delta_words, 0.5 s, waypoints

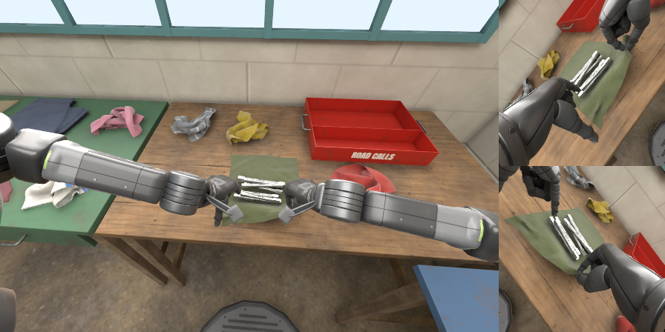R 121 525 298, 0 100 0, -33 0 94, 0, tips 16 42 122, 17 56 124, 7 45 63, -10 43 56, -22 42 51. L -61 516 302, 1 100 0, -47 0 -88, 69, tips 15 10 124, 15 -104 124, 6 -43 75, -10 -40 66, -21 -39 60. Base. Head 4 46. Camera 1374, 0 75 66, 100 0 0

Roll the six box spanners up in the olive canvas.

R right 0t504532482i506468481m500500501r500499500l500500500 L down 4 close 12t500489502i500511502m500500499r500500499l500500499 B500500500 E500500
